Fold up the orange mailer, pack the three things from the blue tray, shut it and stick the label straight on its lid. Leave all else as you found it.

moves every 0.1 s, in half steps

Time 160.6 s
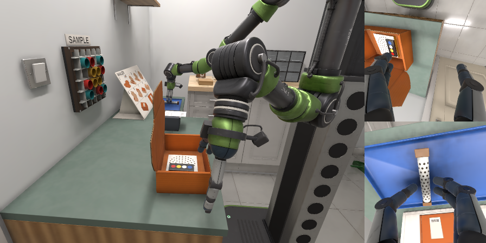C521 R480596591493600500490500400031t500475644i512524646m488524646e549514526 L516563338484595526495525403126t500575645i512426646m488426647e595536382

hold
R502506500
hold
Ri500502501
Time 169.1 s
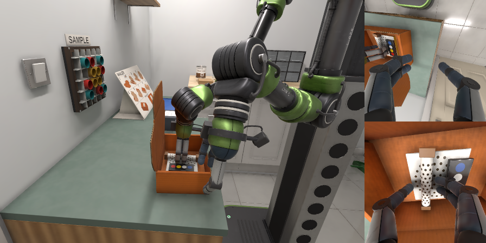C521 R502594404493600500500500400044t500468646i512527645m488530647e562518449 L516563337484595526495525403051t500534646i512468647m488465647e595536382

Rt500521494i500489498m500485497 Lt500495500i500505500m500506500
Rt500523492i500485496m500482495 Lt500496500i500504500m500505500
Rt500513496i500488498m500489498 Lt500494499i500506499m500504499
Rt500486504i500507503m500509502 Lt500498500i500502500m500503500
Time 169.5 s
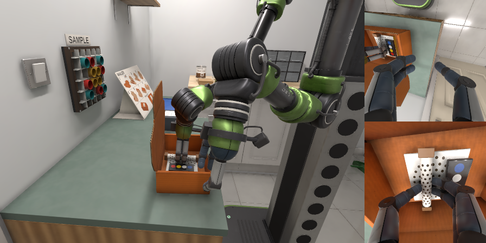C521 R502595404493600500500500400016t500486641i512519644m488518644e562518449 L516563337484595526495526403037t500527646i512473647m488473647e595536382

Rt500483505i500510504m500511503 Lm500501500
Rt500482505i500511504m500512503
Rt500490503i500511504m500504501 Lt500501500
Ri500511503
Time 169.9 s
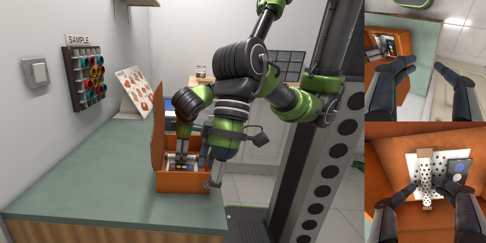C521 R502594404493600500500500400039t500470646i512523646m488528647e562518449 L516563337484595526495525403036t500527646i512474647m488474647e595536382

Rt500499500m500498500
Rt500503499i500511503
Rt500504499i500512503m500499500
R502504502500498502500
R504488504493492509500i500513503
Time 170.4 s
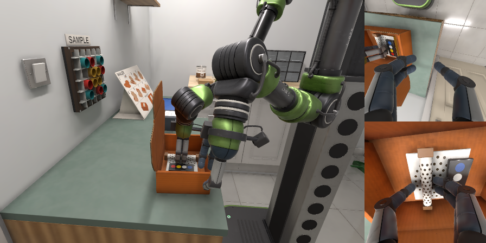C521 R502594404493600500500500400037t500471646i512524646m488527647e562518449 L516563337484595526495525403036t500527646i512474647m488474647e595536382

R506468506483484517500
R509450507476478526500i500510502
R509432509472476528500i500498499
R511410513476476530500i500492498
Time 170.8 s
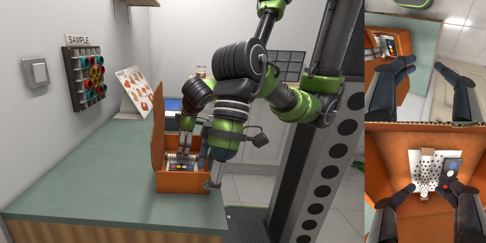C521 R502587404482597486512488401041t500472646i512534648m488527647e570526458 L516563337484595526495526403036t500527646i512474647m488474647e595536382

R511392519482478527500
R513386535488478527500i500494499
R514390557496480526500
R516402581502484526500
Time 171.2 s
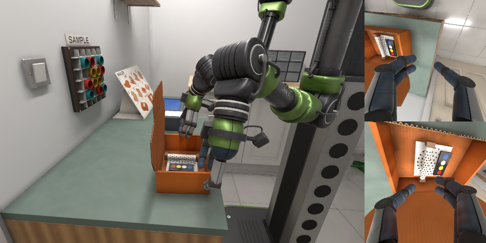C521 R503569410470593477525484405038t500472646i512527647m488527647e579532468 L516563337484595526495526403036t500527646i512474647m488474647e595536382

R517414599508488524500
R518424611512490521500
R518430615515492517500
R516432617517494515500
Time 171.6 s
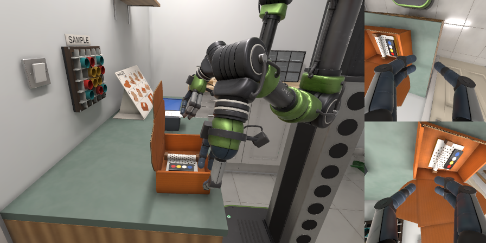C521 R505557426462590480532492406038t500472646i512527647m488527647e588535479 L516563337484595526495526403036t500527646i512474647m488474647e595536382

R516432615521498515500
R516434615523500512500
R518436609523502510500
R514454579517502507500
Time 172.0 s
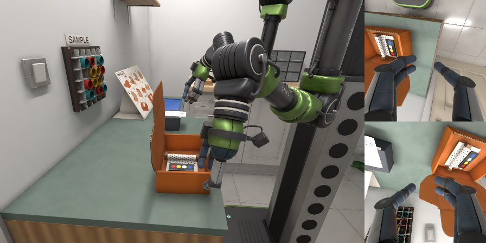C521 R507547444456589489533505406038t500472646i512526647m488527647e594536486 L516563337484595526495526403036t500527646i512474647m488474647e595536382

R509474545
R505490520
R503496508502500502500
hold
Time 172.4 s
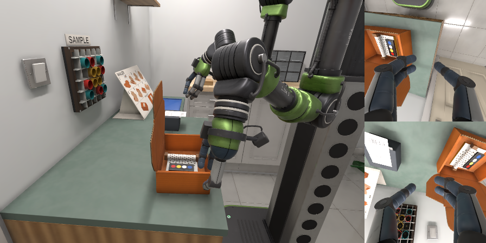C521 R508545448455589492533508406038t500472646i512526647m488527647e596536487 L516563337484595526495526403036t500527646i512474647m488474647e595536382

R502498502
hold
hold
L504498502
hold
hold
L502498502
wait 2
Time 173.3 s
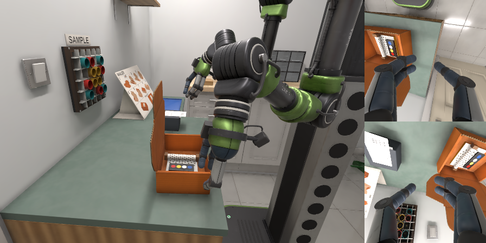C521 R508545448455589492533508406038t500472646i512526647m488527647e596536487 L517563338484595526495525403036t500527646i512474647m488474647e595536382

B498503501
L502498502 B491511502
B482522505
B474533507
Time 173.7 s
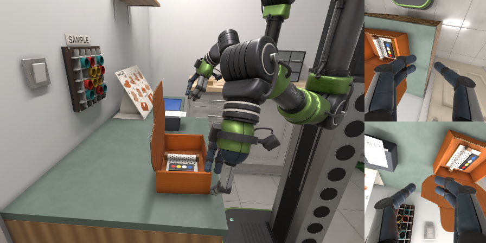C521 R512545442455589491534508406038t500472646i512526647m488527647e599536483 L522562331484595525496525403036t500527646i512474647m488474647e599536377

B468541509
B464545510
B463546511
B465544510
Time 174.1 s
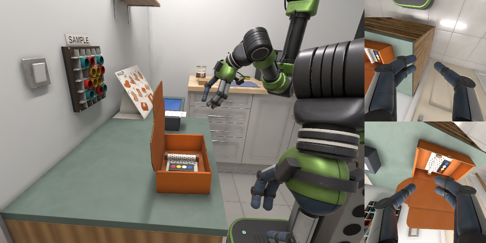C521 R527545416455589491536509407038t500472646i512526647m488527647e611536463 L541563306482595526499526403036t500527646i512474647m488474647e615536357

B469538508
B476530507
B485519505
B494508502
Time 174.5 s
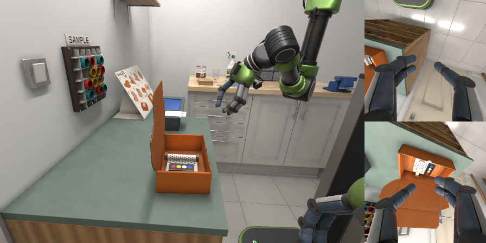C521 R536545403455589490538509408038t500472646i512526647m488527647e621536449 L551563293482595525501526403036t500527646i512474647m488474647e627536343

hold
hold
hold
hold
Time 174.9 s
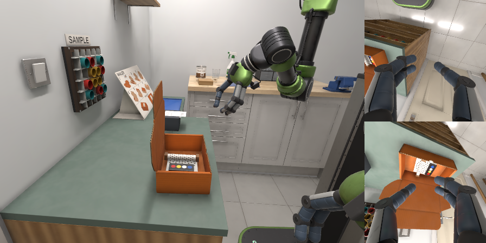C521 R535545404455589489538508408038t500472646i512526647m488527647e621536448 L550563295482595525501525403036t500527646i512474647m488474647e627536343

hold
hold
hold
hold
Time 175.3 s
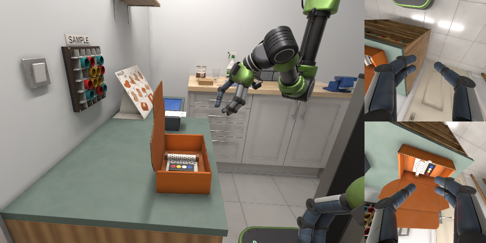C521 R536545403455589490538509408038t500472646i512526647m488527647e621536448 L551563294482595525501526403036t500527646i512474647m488474647e627536343

hold
hold
hold
hold
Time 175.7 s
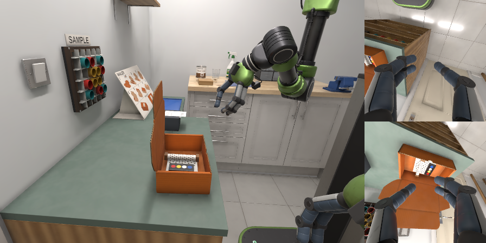C521 R535545403455589490538508408038t500472646i512526647m488527647e621536448 L550563294482595525501525403036t500527646i512474647m488474647e627536343

R489494519502488496500t500501500m500499500 L482486531498516502500
R475490540502478494500 L461472565498530504500
R462486557501468490500 L442460590496542506500
R458486563503464490500 L437456601496546506500
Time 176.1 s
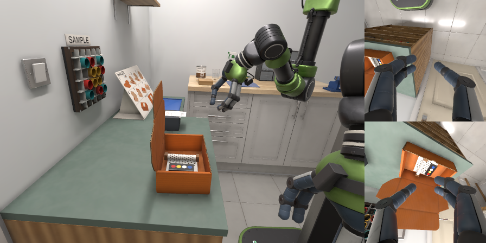C521 R531544409460591485549507413037t500473646i512526647m488526647e621536449 L544559303484595526485524404036t500527646i512474647m488474647e626536342

R459484565503464490500 L437456605496550506500
R458484563503464492500 L437456605496550506500
R458482563503464492500 L437454605497550508500
R456482563503462492500 L437454605497550508500
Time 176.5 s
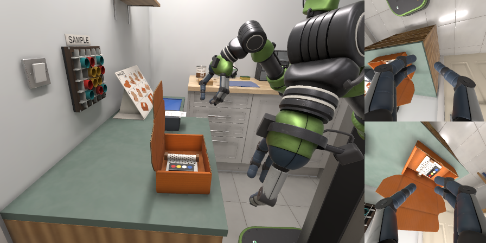C521 R525542417468593480564506423036t500473646i512526647m488526647e619536449 L535553317488596527462521410036t500527646i512474647m488474647e621536340

R456482563503462492500 L435454605499550508500
R456482563503462492500 L435454605498550506500
R454484563503464492500 L435454605498548506500
R452484562503464490500 L435454603496550506500
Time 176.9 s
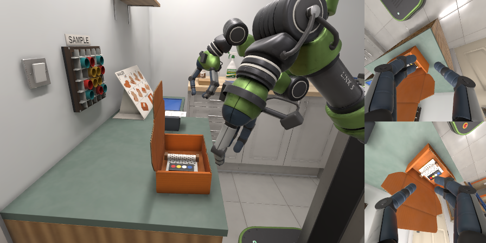C521 R517539428479595476580502440036t500473646i512526647m488526647e613536448 L523545336493596528436517425036t500527646i512474647m488474647e612536339

R444486558503464490500 L435456601496550506500
R436488555503464490500 L431458595497550508500
R425490549503464492500 L422464580499548508500
R417494544503464492500 L412472560499548508500
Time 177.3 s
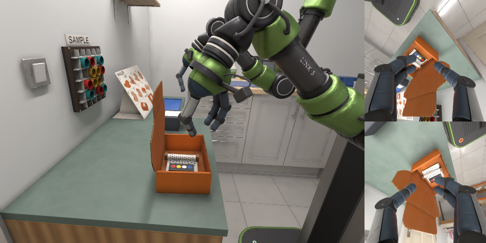C521 R507538436490596475590498457036t500473646i512526647m488526647e601534449 L511539350497596527418513445036t500527646i512474647m488474647e600533342

R406498537503466492500 L396484536496550506500
R400500529503468492500 L385494512496550506500
R396502526502470494500 L373502493497550508500
R399502521502474494500 L374504483499546508500
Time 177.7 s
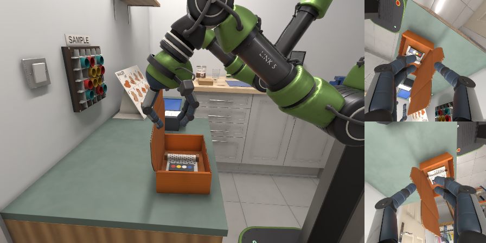C521 R491538441500597475596494474036t500473646i512526647m488526647e585528451 L493538352502597525405510469036t500527646i512474647m488474647e585528342

R427502515502482496500 L409502485498532506500
L449500490
R486498503 L482498495500508504500
R500496500
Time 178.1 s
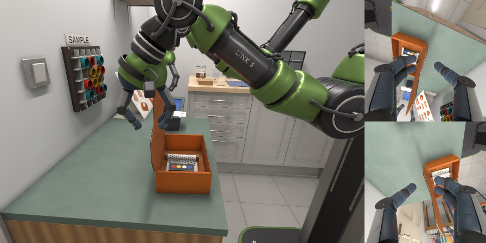C521 R483539442503597476598492480036t500473646i512526647m488526647e576524452 L484539350503597524402508480036t500527646i512474647m488474647e576523341

L504498498
hold
hold
L500500500
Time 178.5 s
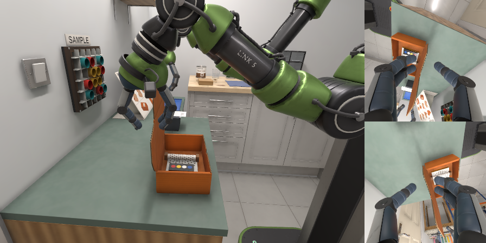C521 R484539442502597476598493480036t500473646i512526647m488526647e576523452 L484539350502597525402507480036t500527646i512474647m488474647e576524340

L500500500
R502500498 L500500500
hold
hold
hold
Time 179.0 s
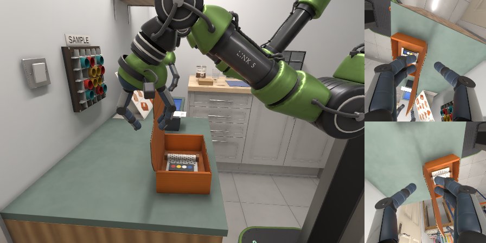C521 R483539442502597476598493480036t500473646i512526647m488526647e576524451 L483539350502597525402507480036t500527646i512474647m488474647e576524340

R501522490 L503522508
R503546482 L503546518
R504566476 L504566526
R504568474 L504570526
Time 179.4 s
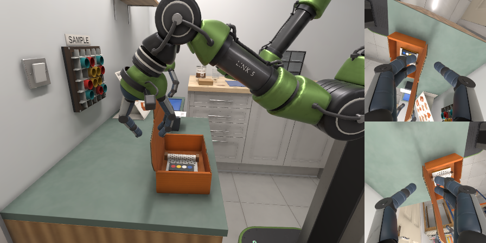C521 R483546439502597476598492480036t500473646i512526647m488526647e578525451 L483546353503597525402508480036t500527646i512474647m488474647e578525341

R506564475 L504564524
R505552480500500500500 L503554520
R505536486 L503536514
L503518508500500500500
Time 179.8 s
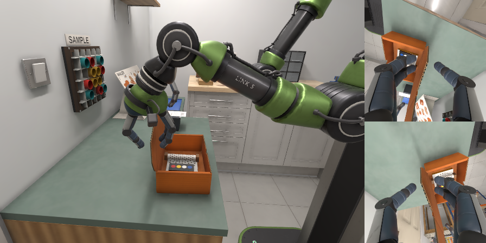C521 R484554436503597476598492480036t500473646i512526647m488526647e581526449 L483554356503597525402508480036t500527646i512474647m488474647e581526342

hold
L502500502
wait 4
L504496500
hold
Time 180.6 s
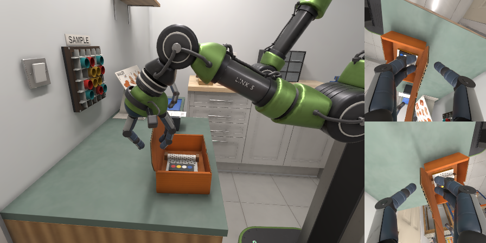C521 R484555436503597476598492480036t500473646i512526647m488526647e582527449 L483555356503597525402508480036t500527646i512474647m488474647e582526343

hold
L504498500
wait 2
Rt500506500i500494500m500494500 Lt500495500i500505500m500506500
R504498500
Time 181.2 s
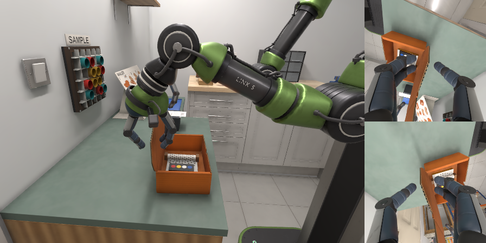C521 R484555436503597476598492480034t500474646i512525647m488525647e582527449 L484554356503597525402508480034t500526646i512475647m488475647e582526343

Rt500506500i500494500m500494500 Lt500495500i500505500m500506500
Rt500506500i500494500m500494500 Lt500495500i500505500m500506500
Rt500506500i500494500m500494500 Lt500495500i500505500m500506500
R502498500t500506500i500494500m500494500 Lt500495500i500505500m500506500
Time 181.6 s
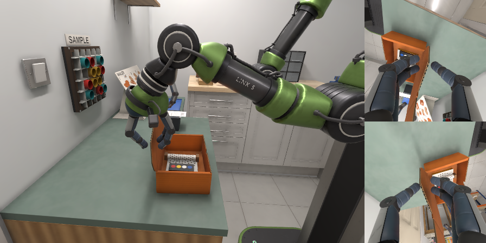C521 R484554436503597476598492480019t500482646i512518647m488517647e582527449 L484554356503597525402508480021t500519646i512481647m488482647e582526343

Rt500506500i500494500m500494500 Lt500495500i500505500m500506500
Rt500506500i500494500m500494500 Lt500495500i500505500m500506500
Rt500506500i500494500m500494500 Lt500495500i500505500m500506500
Rt500506500i500494500m500494500 Lt500495500i500505500m500506500
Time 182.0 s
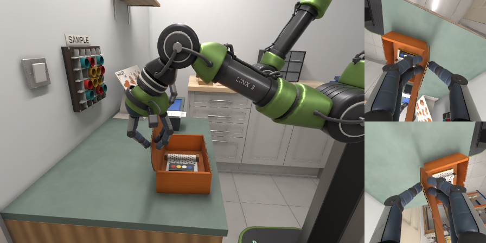C521 R484554436503597476598492480005t500489646i512511647m488511647e582527449 L484554356503597525402508480009t500514646i512487647m488489647e582526343

Rt500504500i500494500m500494500 Lt500495500i500506500m500501500
Rt500502499i500498499m500497499 Lt500495500i500506500m500500499
Rt500510495i500494497m500491496 Lt500500499i500506500
Rt500518490i500489494m500485492 Lt500496498i500503499m500507498
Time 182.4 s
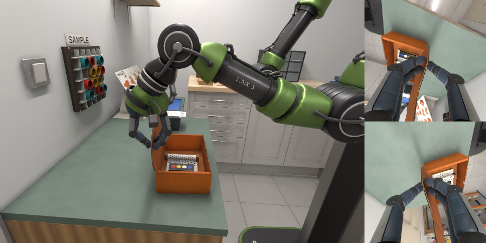C521 R484554436503597476598492480000t500491646i512506646m488509648e582527449 L484554356503597525402508480002t500510646i512493647m488489647e582526343

Rt500523487i500485492m500480490 Lt500488494i500508495m500514495
Rm500481490 Lt500479489i500513492m500519492
Ri500485492m500481490 Lt500478488i500514492m500519491
hold
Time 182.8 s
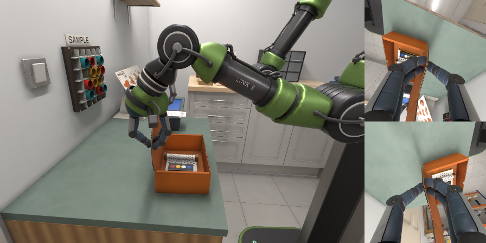C521 R484555436503597476598492480000t500493645i512505645m488508647e582527449 L484555356503597525402508480000t500508644i512495645m488492647e582527343

hold
R512498499500516500500 L512498499500484498500m500519491
R520498499500532498500 L520498501500468498500
R530498496500544496500 L530498504500456496500
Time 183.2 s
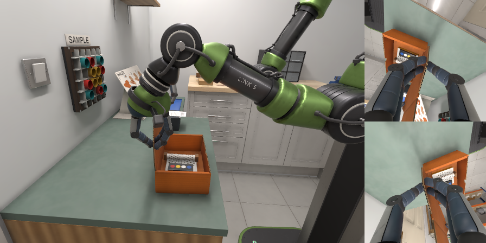C521 R485555436501597476596492474000t500493645i512505645m488508647e583527449 L485554356502597525404508474000t500508644i512495645m488492647e583527343

R534498496500548496500 L534498504500452496500
R536500493500550496500 L534500506500450496500
R533500492498550498500 L533500508500450498500
R533502490498550498500 L533502510502450498500
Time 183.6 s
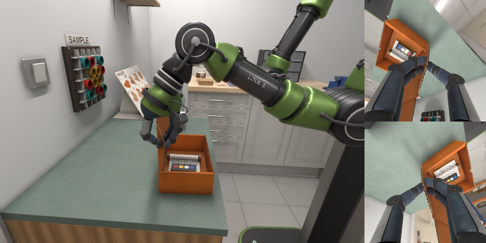C521 R490555435496597475584490447000t500493645i512505645m488509647e588529448 L490555357496597525416510447000t500508644i512495645m488492647e587529344

R533502488496550498500 L533502512502450500500
R533504486496552498500 L535504514504448500500
R533506484496552500500 L535506516504448500500
R533506482496550500500 L533508518506450500500
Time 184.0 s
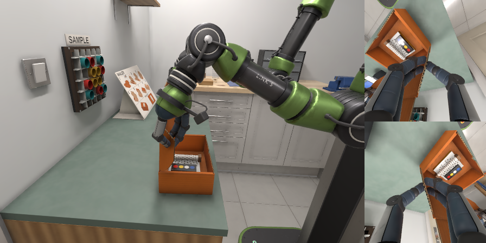C521 R495555433489596475566488426000t500493645i512505645m488509647e592531446 L495555359489596525434512426000t500508644i512495645m488492647e592531346

R533508480494550500500 L531508518506450500500
R531510480492550501500 L530510520508450499500
R528512478490550501500 L530512520508450501500
R528514478490550501500 L530514522508450501500
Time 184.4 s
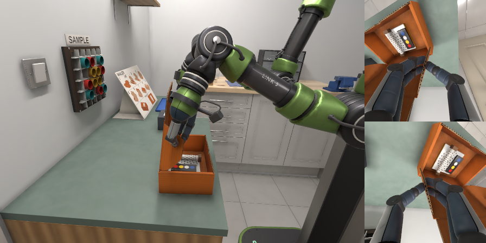C521 R500556430481595475544486411000t500493644i512506645m488508646e596532445 L499556362481595525456514412000t500507644i512494645m488492646e596532347

R526514478490548503500 L528514522510450501500
R524514476488548503500t500520489i500484492m500481490 L526514522512452501500
R522516476488548503500 L524516522512452501500
R522520476486548505500 L524518522514454505500
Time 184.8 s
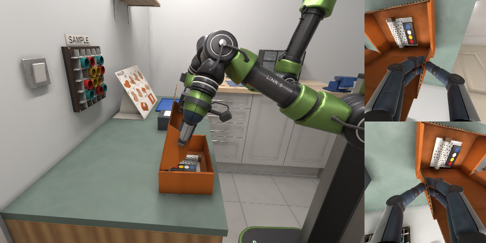C521 R503558427472593476519481404000t500493644i512507646m488508646e599533445 L503558365473593525480520404000t500507644i512493646m488492646e599533347

R524524476487544509500 L526524522515456509500t500481490i500516492m500519491
R529532482487532521500 L531532516512468521500
R533540488492518533500 L535538512506480532500
R536546495497506540500t500519490i500482490m500482491 L536544505503494540500
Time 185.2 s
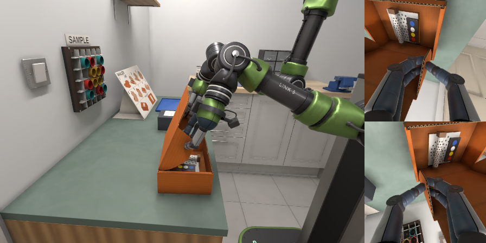C521 R507562425457587476506476403000t500494644i512507646m488508646e608535446 L507562367457587524494523403000t500507644i512493646m488493646e608535346

R538546497501500546500 L538544501501502546500
R536548499501496548500 L536548499499504548500
R534550498502496550500 L534550500500504550500
R532552498502496550500 L530552502500502550500
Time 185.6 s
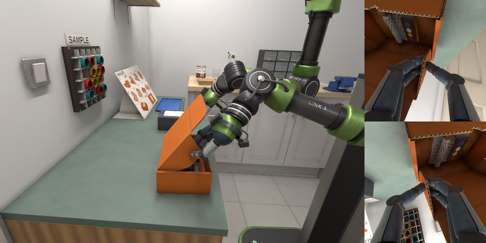C521 R512568425435573477512480403000t500494644i512507646m488508646e627536452 L512568367436573523488520403000t500507644i512493646m488492646e627536340

R528550498501498546500 L528550502501502548500
R522538496500498534500 L522538502500504534500
R514524497 Lt500482491i500517491
R508512497499498508500 L506512504501502508500
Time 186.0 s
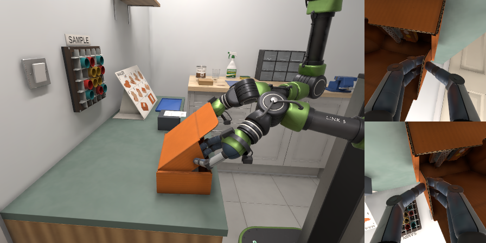C521 R514573425424560477516483403000t500494644i512507646m488508646e637535458 L514573367424560524483517403000t500507644i512493646m488493646e638535334

L504506502
Rt500518491i500481490
hold
Rt500514493i500485492m500486494
Rt500505498i500495498m500495498
Rt500499500i500501500m500501500
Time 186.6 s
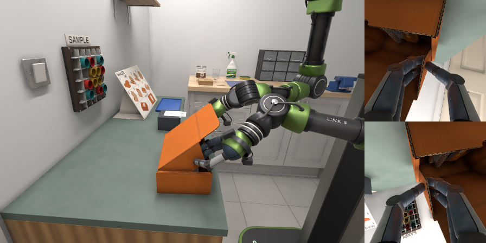C521 R515573425423559476516482403000t500493644i512507646m488508646e638535458 L514574367423559524483517403000t500507644i512493646m488493646e638535334

Rt500498500i500502500m500502500
Rt500497500i500503500m500503500
Rt500497500i500504500m500504500
Rt500488500i500511500m500510500 Lt500483491i500518490
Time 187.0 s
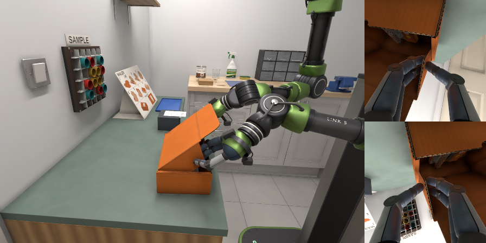C521 R515574425423560476517482403005t500489645i512510647m488511646e638535458 L514574367423559524483517403000t500507644i512493646m488493646e638535334

Rt500486500i500510500m500510500
Rt500489500i500508500
Rt500497500
Rt500501501
hold
